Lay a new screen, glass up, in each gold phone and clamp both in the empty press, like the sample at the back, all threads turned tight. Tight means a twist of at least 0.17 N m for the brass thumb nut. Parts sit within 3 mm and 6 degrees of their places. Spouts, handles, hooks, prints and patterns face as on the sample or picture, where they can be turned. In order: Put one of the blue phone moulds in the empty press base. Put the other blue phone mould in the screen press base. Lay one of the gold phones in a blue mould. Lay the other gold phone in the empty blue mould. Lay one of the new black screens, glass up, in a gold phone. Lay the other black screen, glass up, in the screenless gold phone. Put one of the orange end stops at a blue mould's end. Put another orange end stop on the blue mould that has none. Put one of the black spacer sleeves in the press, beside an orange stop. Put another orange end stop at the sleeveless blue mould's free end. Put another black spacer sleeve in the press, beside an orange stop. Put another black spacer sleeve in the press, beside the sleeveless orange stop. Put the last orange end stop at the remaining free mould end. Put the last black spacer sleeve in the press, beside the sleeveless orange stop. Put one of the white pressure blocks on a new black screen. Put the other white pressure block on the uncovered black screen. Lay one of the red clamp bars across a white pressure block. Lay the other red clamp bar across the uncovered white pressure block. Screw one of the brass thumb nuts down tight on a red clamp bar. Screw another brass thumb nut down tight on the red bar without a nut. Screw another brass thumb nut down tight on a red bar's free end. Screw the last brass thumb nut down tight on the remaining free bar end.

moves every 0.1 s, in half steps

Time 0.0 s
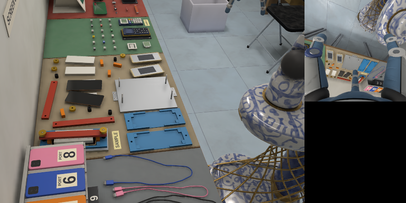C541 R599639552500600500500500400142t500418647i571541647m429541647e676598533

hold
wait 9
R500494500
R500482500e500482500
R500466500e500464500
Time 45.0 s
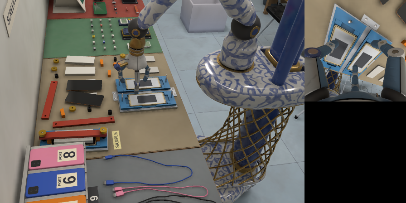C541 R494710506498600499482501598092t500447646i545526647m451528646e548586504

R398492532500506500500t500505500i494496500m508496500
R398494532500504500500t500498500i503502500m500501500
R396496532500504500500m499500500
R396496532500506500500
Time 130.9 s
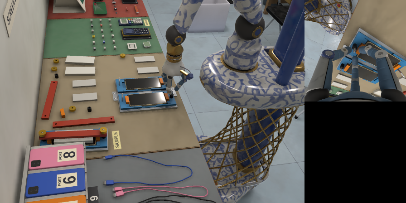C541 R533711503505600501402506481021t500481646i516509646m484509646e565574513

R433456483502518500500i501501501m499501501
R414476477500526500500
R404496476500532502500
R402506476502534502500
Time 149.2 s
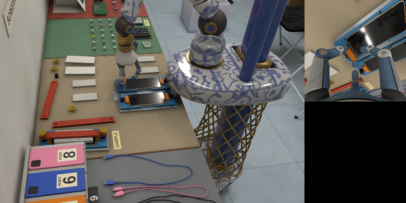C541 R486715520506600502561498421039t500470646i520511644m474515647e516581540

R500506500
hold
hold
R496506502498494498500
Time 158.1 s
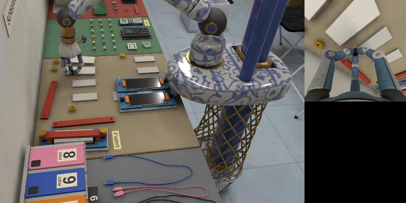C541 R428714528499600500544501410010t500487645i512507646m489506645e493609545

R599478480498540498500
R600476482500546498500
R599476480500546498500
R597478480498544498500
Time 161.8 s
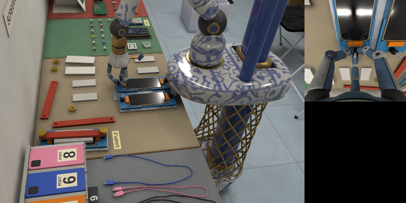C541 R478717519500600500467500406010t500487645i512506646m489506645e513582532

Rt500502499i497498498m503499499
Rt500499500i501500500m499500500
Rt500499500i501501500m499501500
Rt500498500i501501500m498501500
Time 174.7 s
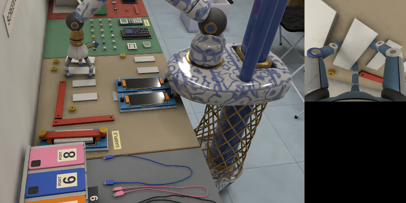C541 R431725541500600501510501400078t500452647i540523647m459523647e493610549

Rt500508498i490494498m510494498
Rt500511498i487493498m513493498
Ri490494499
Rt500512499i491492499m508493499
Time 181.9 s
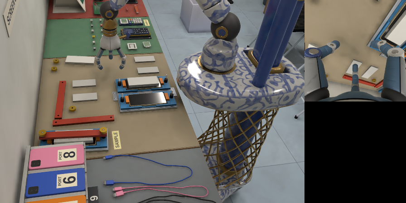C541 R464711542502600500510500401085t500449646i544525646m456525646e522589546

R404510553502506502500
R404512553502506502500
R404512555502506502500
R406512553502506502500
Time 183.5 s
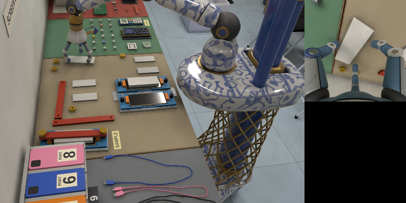C541 R426719562500600500502500400085t500449646i544525646m456525646e502627552

R500518500
R500522500
R500520500
R500516500
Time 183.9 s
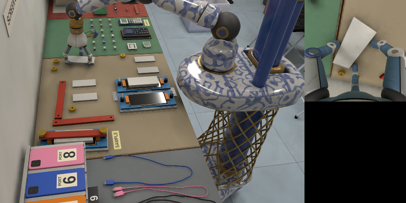C541 R426724562501600500502500400085t500449646i544525646m456525646e501630552

R500508500
hold
hold
Rt500506500i495497500m505497500
Rt500511500i491495500m509495500
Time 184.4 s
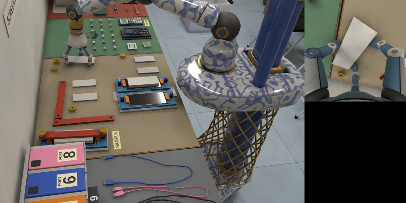C541 R426725562500600500502500400081t500452646i542524646m458524646e501630552

Rt500504500i495497500m505497500
Rt500506499i491495499m509495499
Rt500508498i490493498m510493498
hold
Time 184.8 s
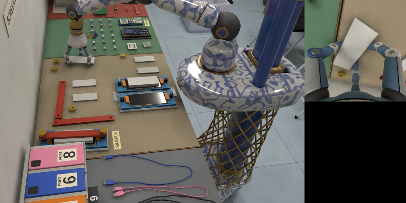C541 R426725562500600500502500400069t500455646i535522646m466522646e501630552

Rt500512498i491492498m508493498
Rt500513498i493492499m506493499
Rt500512499i494492499
Rt500511499i495492499m505492499
hold
R500494500i495491498m504491499
R500482500
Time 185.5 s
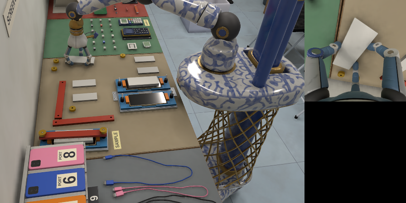C541 R426724562500600500502500400067t500454647i534521646m466521646e501630552

R504466496500498500500
R513450491i497491499m504492499
R531448475
R557456452500498500500
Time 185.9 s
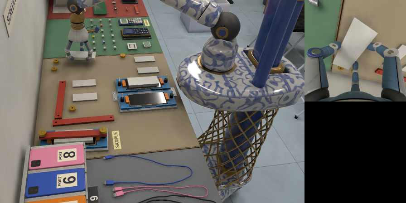C541 R429715559500600500502500400067t500454647i534520646m466520646e504619552

R577470437500494498500m503492499
R583482432498494498500
R581490430498494498500
R583492430i497491499m502491499
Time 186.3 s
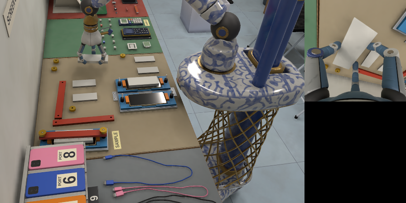C541 R447710545500600500507500400067t500454647i534520646m466520646e513599548

R584492428498496498500
R586492428498494498500
R584492428498494498500
R584492428498494498500
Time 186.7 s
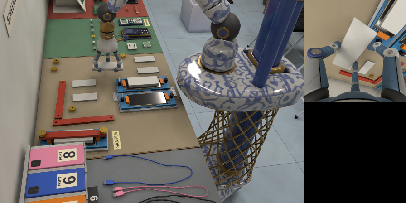C541 R466709530500600500510500401068t500453647i534520646m466520646e522587541

R584492428500494498500
R583492430500494498500
R584494428498494498500
R584494428498494498500
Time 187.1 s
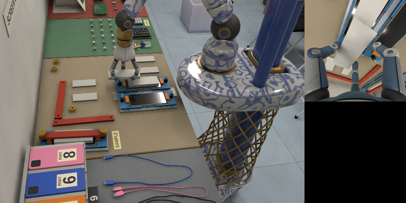C541 R485707515500600500514500401068t500453647i534520646m466520646e531579532

R583494430
R584498428498496498500
R577512433498494498500
R564534446498494500500
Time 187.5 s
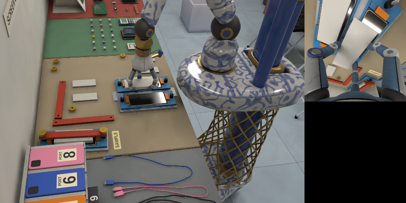C541 R503707500500600499518499402068t500453647i534520646m466520646e537574523

R542544464
R520540484
R504528496
R500514500
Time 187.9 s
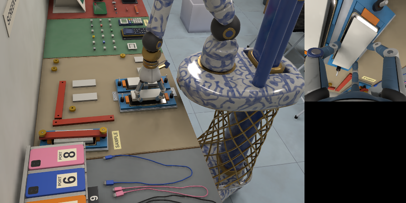C541 R509716495500600499519499402068t500453647i534520646m466520646e532577516

hold
hold
hold
R498498498502500500500
R498500496504500500500
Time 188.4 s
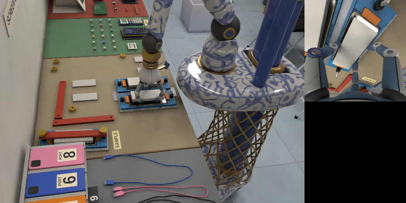C541 R509716495500600499519499402068t500453647i534520646m466520646e532578516

R500506496
R500510498
R500510500
R500506500t500510499i497495499m502495499
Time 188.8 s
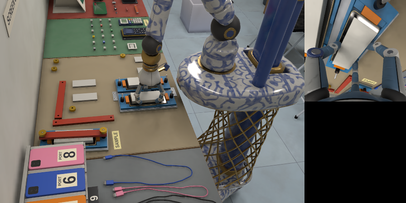C541 R509718495500600500519500402068t500453647i534520646m466520646e530579513

R500504500t500503500i499498500m501498500
Rt500499500i501500500m499500500
Rt500499500i502500500m499501500
Rt500498500i502501500m498501500
Rt500498500i503501500m497501500
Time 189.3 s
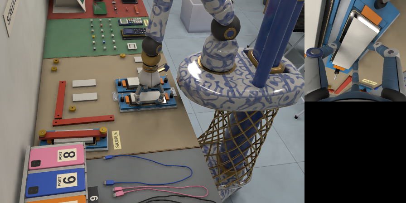C541 R509719495500600501519500402072t500451647i535521647m465521646e530579513

Rt500495500i507503500m493503500
Rt500493500i510505500m490505500
Rt500496500
Rt500500499
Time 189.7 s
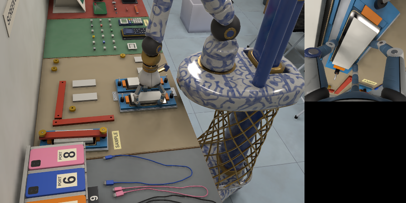C541 R509719495500600501519500402089t500445647i544526647m456525647e530579513

hold
hold
R500488500
R498478500
R487474493
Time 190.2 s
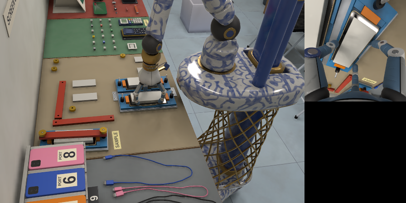C541 R509717495500600501519501402089t500447646i545526647m455526646e532578514

R473474487
R458476480
R450480475
R458490478
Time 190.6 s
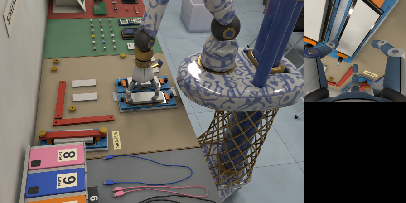C541 R501711490500600501519501402089t500447646i545526647m455526646e532578516

R473500485
R486502495
hold
hold
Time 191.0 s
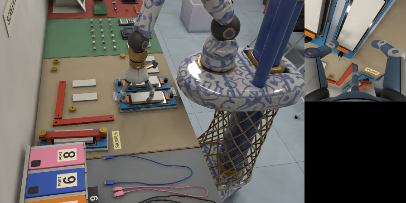C541 R497711488500600501519500402089t500447646i545526647m455526646e530579516

hold
Rt500499501i502501501m498501501
Rt500492503i508504502m492505502
Rt500484503i517509502m483510502
Rt500476500i521512500m479512500
Ri518511498m482510498
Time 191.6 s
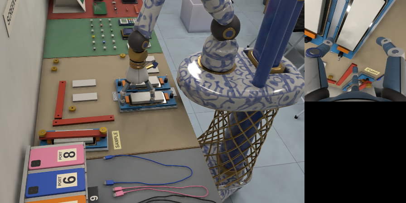C541 R497711489500600500519500402123t500431649i560535649m440535649e530579516

Rt500486498
Rt500493498
Rt500497499
hold
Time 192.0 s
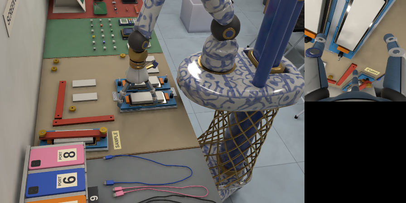C541 R497711489500600500519500402142t500417647i571541647m430540647e530579516

R492500495
R481502490
R464504482t500507500i495497500m505497500
R445508472t500512500i491494500m510495500
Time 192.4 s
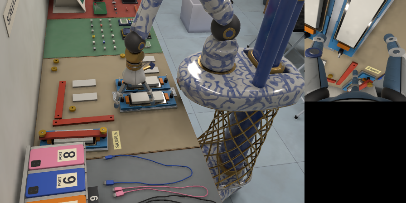C541 R493712486500600501519500402142t500419647i570540647m430540647e527581515

R427512463t500512500i490494500m510494500
R420512460t500510500i491495500m509495500
R416512457t500507500i491495500m509495500
R416512457t500505500i491495500m509495500
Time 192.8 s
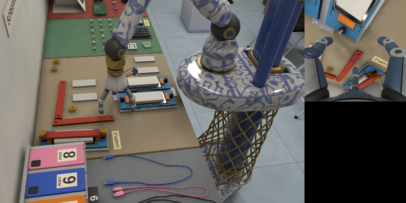C541 R476715477501600501519500402117t500433647i558533647m443533647e517591512

R414512457t500505500i491495500m509495500
R414512457t500506500i491495500m509495500
R418514460t500507500i490495500m510494500
R424518460t500508500i490494500m510494500
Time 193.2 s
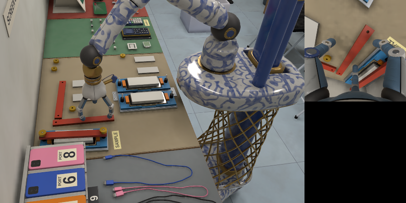C541 R457718468501600501519501402096t500440647i547527647m454527647e508605506

R443520470t500508500i490494499m510494498
R466520482t500508500i490494494m510494493
R485516492t500508500i490494490m510494489
R494508497t500508500i491495488m506497493
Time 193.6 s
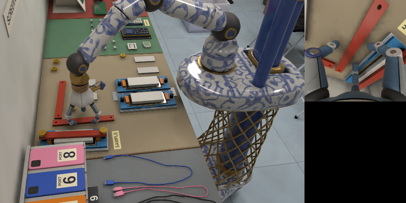C541 R449721463501600501519500402072t500449647i536521644m465520643e504615503

Rt500511494i496498494m504498494
Rt500512490i497498496m503499496
Rt500512487i499499498
Rt500509496i494497496m505497497
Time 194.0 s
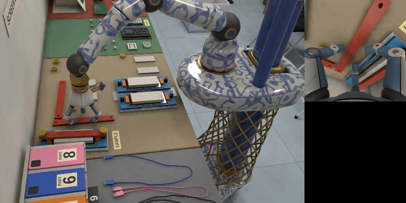C541 R448722463500600501519500402052t500464638i529517634m472517634e504615503

Rt500499501i500500499m500500499
R500500500t500500499
R500504500m498501500
R500510500
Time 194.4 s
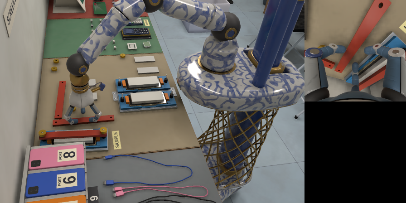C541 R448723463500600500519500402049t500467635i528516633m472516633e503615503

R500516500
R500518500t500501499
R502518500
R502516500t500500499
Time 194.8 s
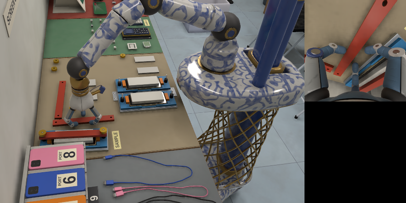C541 R448726463500600500519500402049t500468634i528516633m472517633e503617502

R500512500
R500510500
R500506500
hold
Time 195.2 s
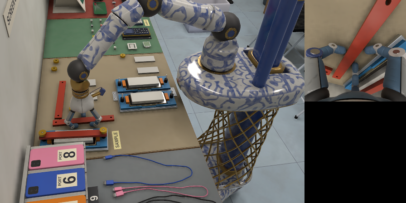C541 R448728463500600500519500402049t500467633i528516633m472517633e502618502

Rt500503499i497498499m503498499
Rt500508499i492496499m507495499
Rt500501500i498499499m502499499
Rt500503498i495497497m505497497
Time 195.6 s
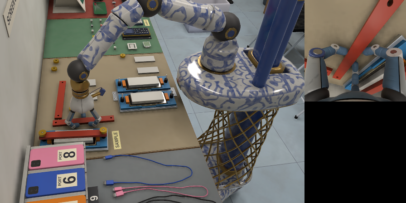C541 R448729463500600500519500402040t500471633i524514632m476514632e502619502

Rt500504497i493496495m507496495
Rt500507496i490494495m510494495
R500500500t500509497i491494496m509494496
Ri494495498m506495498
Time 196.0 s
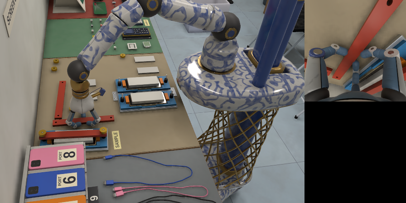C541 R448729463500600500519500402030t500472632i517512629m483512629e502619502

Rt500510497i497495499m504495499
Ri498494499m502494499
hold
R500500500
R500490500
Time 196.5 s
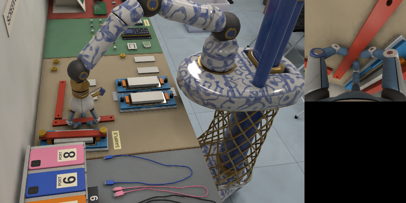C541 R448728463500600500519500402029t500473633i516512630m484512630e502618502

R502478502t500509495i499493498m501493498
R511466507
R523456512
R548458525
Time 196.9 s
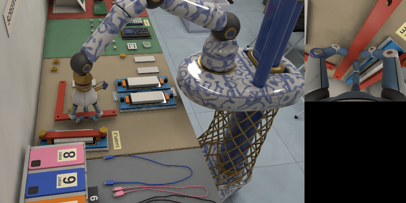C541 R452721465500600500519500402029t500473632i516512630m484512630e505612504

R571462537
R584470545i500492498m500492498
R588476547
R590480547
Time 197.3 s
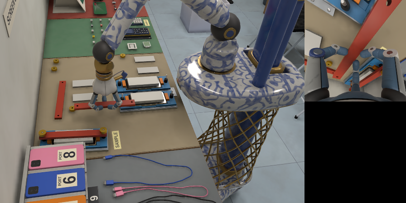C541 R470715475499600500519500402029t500473632i516512630m484512630e514595510

R590482549
R590482547
R590482547
R590482547i501492498m499492498
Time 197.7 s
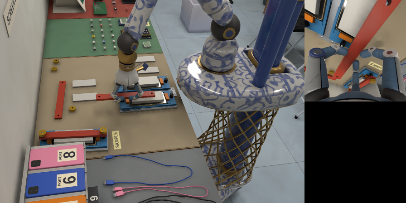C541 R490711485499600500519500402029t500473632i516512630m484512630e525583515

R588482547
R584486545
R574492540t500509496i495495496m505495496
R552504527
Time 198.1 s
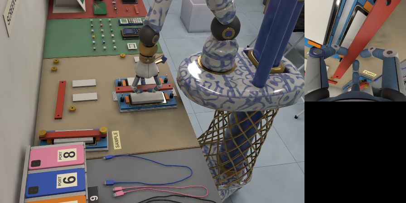C541 R507709495499600500519500402029t500472632i516512630m484512630e537574518

R529512515
R510510505
hold
R502500500
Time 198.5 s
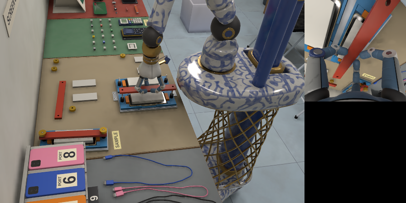C541 R509710496500600500519500402027t500473633i514512629m486512629e537574518

hold
hold
hold
R498500500496502498500
R498502500490502497500
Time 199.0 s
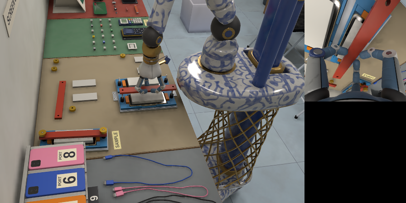C541 R509711496501600499519499402027t500473633i514512629m486512629e536575519

R498504502488500497500
R500502502490500497500
R500502500494500499500
hold
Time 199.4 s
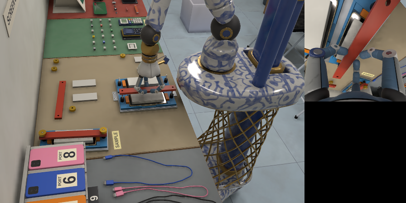C541 R509711496503600492518492402027t500473633i514512629m486512629e534576524

hold
hold
R500500502
R500504502
R500506500
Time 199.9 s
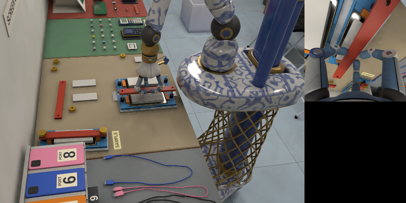C541 R509712496503600492518492402027t500473633i514512629m486512629e534576524

R500506500
R500504500
R500504500
R500504500
